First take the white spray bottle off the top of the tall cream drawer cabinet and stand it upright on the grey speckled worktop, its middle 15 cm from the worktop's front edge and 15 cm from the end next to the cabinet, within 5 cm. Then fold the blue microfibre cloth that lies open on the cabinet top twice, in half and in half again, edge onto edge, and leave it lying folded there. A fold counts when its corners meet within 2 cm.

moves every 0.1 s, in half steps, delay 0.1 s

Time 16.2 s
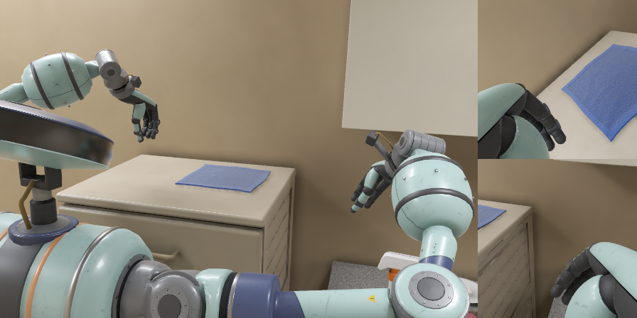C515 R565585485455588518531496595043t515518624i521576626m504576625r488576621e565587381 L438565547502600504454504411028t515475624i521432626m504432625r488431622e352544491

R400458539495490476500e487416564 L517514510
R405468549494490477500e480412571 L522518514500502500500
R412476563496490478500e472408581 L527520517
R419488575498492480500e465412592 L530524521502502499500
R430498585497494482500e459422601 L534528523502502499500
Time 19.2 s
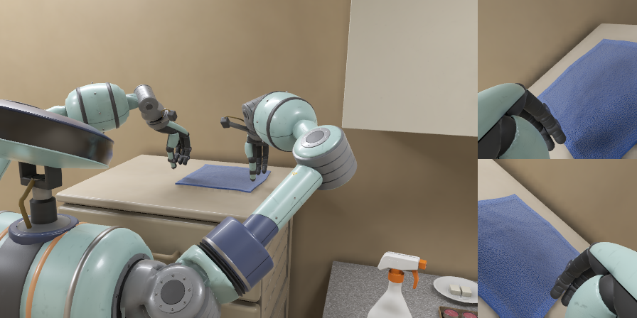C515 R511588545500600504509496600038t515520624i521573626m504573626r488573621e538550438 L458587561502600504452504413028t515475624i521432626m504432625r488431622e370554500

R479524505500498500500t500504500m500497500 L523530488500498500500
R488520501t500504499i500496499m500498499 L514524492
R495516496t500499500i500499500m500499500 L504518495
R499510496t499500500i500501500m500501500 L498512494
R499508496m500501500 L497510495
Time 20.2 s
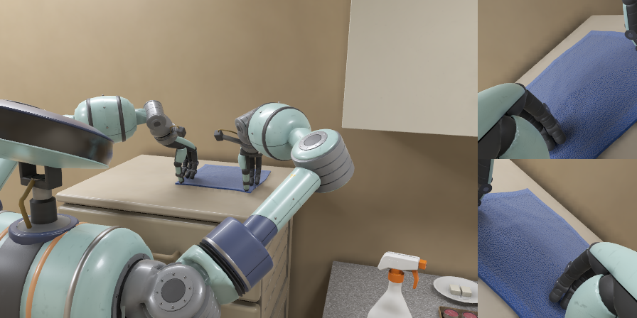C515 R507596547500600504507496600029t515525624i521569625m504569625r488569621e538553441 L463596560502600504452504412028t515475624i521432626m504432625r488431622e372557502

Rt501508499i500495499m500498500r500494500
Rt501509498i500494498m500497499
Rt501505499i500496499m500498500r500496500
Rt500501500i500499500e497530530
Rt499497501i500501501
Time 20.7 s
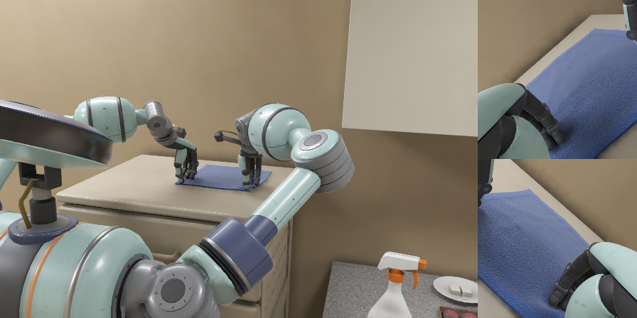C515 R507596547500600504507496600017t516533623i521563624m504566624r488563621e538553441 L463597560502600504452504412028t515475624i521432626m504432625r488431622e372557502

Rr500498500
hold
Rt500497501
R498504497 L499502496
R499506496t500497501 L500506497t500500501
R499508496 L499508498
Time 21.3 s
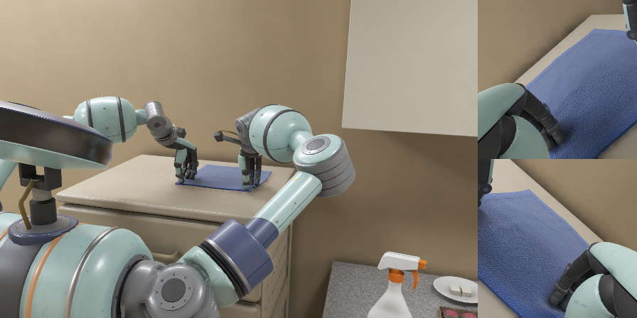C515 R507596547500600504507496600019t515531623i521564625m504566625r488560621e539555441 L463597559502600504452504412028t515475624i521432626m504432625r488431622e372558502

L499510498
R499508498
hold
Lt500501500
hold
Lt500498500i500502500r500501500
Rt500502500i500497500m500498500 Lt500495500i500505500m500504501r500504500
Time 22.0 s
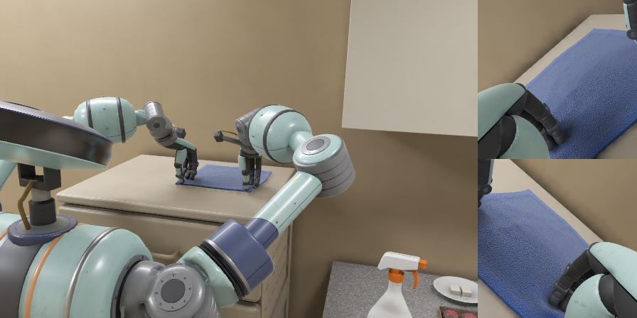C515 R507596546500600505507495600019t515531623i521564625m504566625r488560621e539555441 L463597559502600504452504412027t515474625i521432626m504432625r488431622e372558503

Rt501508498i500494499m500497500 Lt500494500i500506500r500505500
Rt501514496i500491498m500495499r500499500 Lt500494500i500506500m500505500r500505500
Rt501513496i500492498m500495499r500498500 Lt500494500i500507500m500506500r500505500
Rr500498500 Lt500495500i500507500m500506500r500505500
Rt501507498i499494498m500497499r500498500 L499510498t500494500i500507500m500506500r500505500
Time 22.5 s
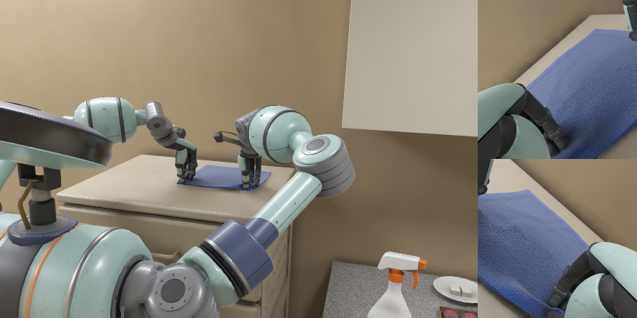C515 R507596547500600505507495600004t516541621i521558624m504560624r488559621e539555441 L463597559502600504452504412012t515467625i521441626m504439626r488439622e372558503

Rr500498500 Lt500494499i500508499m500506499r500505500
Lt501494499i500509498m500506499r500505500
Rt501508497i500493498m500497500r500498500 Lt501498499i500509498m500506499r500505500
Li500505499m500506499r500505500
Li499502499m500507499r500505500
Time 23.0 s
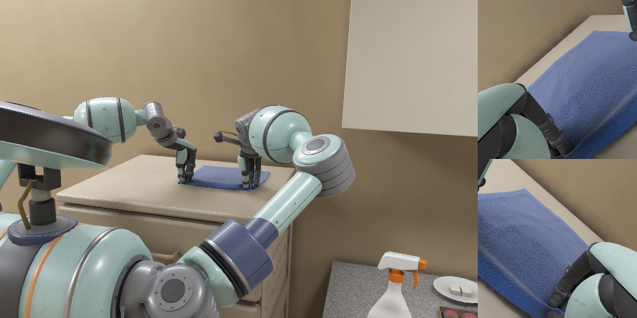C515 R507596546500600505507495600003t516541622i521558624m504559624r488556621e539555441 L463597559502600504452505412004t515465625i522448626m504445626r488447622e372558503

Ri500492498 Lt500496499i499504499m500502499r500506500
Rt500509497m500497499r500499500 Lt500489497i499507498m500503498
Lt501483495i499511496m500505497
Lt501480493i499512495m500506497
Ri499492497r500499500
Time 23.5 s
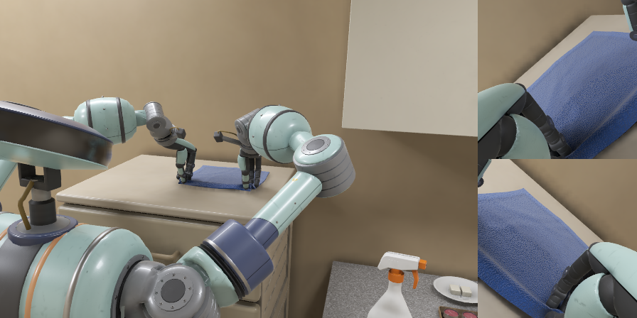C515 R507596546500600505507495600002t516541622i521558625m504558624r488555621e539555441 L463597559502600504452505412000t516464625i521449626m504448625r488453622e372558503

Li498513495
Rt501510496
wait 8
R499496488 L496498491
R495482476 L492484479
R489474457 L487478458
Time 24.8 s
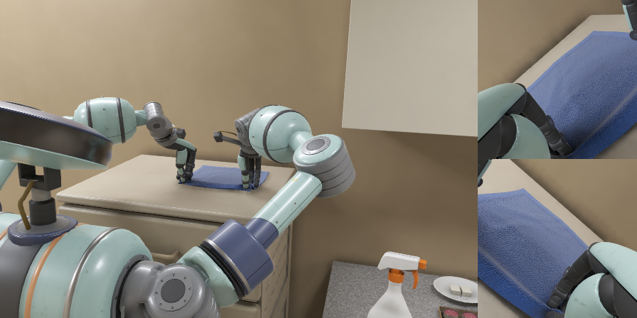C515 R506596546500600504507496600002t516541622i520558625m504558624r488554621e539555441 L463597559502600504452504412000t515463624i522449626m504449624r488453622e372558502

R483476438 L482478437
R478482425 L478484425e478490494
R477488423 L477488423e480488492
R479492426 L478492427e481492494
R482496430 L480496431e482496496
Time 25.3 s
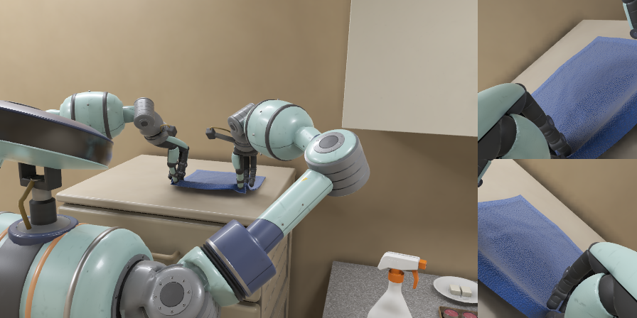C515 R502591531501600505507495600002t516541622i520558625m504557624r488554621e543551431 L458593544502600504452505412000t515463624i522449626m504449624r488453622e364552499

R484496440 L483496438e488498497
R487494450 L486496449e494500499
R490496465 L488494467
hold
L499500496
